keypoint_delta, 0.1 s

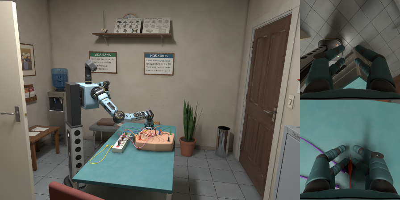R 8 669 1913, 0 82 58, 100 0 1, 15, tips 18 -17 131, 19 14 131, -19 11 130, -19 -11 130. L -539 487 2364, -6 100 8, 81 0 59, 24, tips 19 20 131, 19 -20 131, -19 -20 131, -19 21 132. Base. Camera 693, 0 19 98, 100 -2 0

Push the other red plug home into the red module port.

R500502500495500499504501499t500500501i500503500m500490496r500507497 L500500500497500497504500502i500500500m500500500r500500500 B500500500
